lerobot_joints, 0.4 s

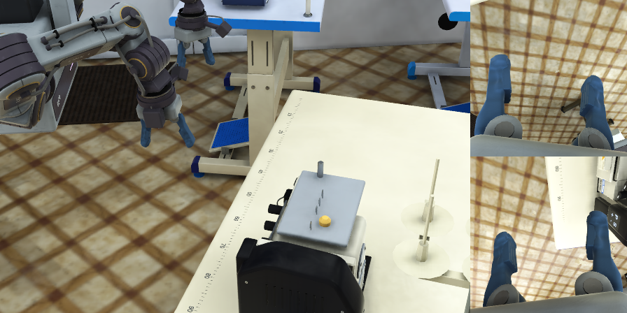R joints 163 49 40 122 73 -38 73, 322 -273 1167, 9 6 -99, 97 -22 8, 72. L joints 144 6 55 96 47 -50 135, 368 34 1164, -1 -11 -99, -77 -64 7, 72. Torso joints 564. Base. Camera 441 -1301 1855, 1 81 -58, 100 -3 -4
{"right_j1.pos": 162.9, "right_j2.pos": 49.4, "right_j3.pos": 39.6, "right_j4.pos": 122.0, "right_j5.pos": 72.6, "right_j6.pos": -38.0, "right_j7.pos": 73.1, "right_grip.pos": 100, "left_j1.pos": 143.6, "left_j2.pos": 6.2, "left_j3.pos": 54.7, "left_j4.pos": 96.4, "left_j5.pos": 46.7, "left_j6.pos": -50.2, "left_j7.pos": 135.5, "left_grip.pos": 100, "t1.pos": 564.0, "forward.pos": 0.0, "left.pos": 0.0, "turn_left.pos": 0.0}

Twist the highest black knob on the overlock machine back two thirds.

{"right_j1.pos": 163.0, "right_j2.pos": 49.4, "right_j3.pos": 39.4, "right_j4.pos": 121.7, "right_j5.pos": 72.7, "right_j6.pos": -38.0, "right_j7.pos": 72.7, "right_grip.pos": 100, "left_j1.pos": 143.5, "left_j2.pos": 6.1, "left_j3.pos": 54.7, "left_j4.pos": 96.1, "left_j5.pos": 46.6, "left_j6.pos": -50.2, "left_j7.pos": 135.5, "left_grip.pos": 100, "t1.pos": 564.1, "forward.pos": -39.0, "left.pos": 49.5, "turn_left.pos": 0.0}
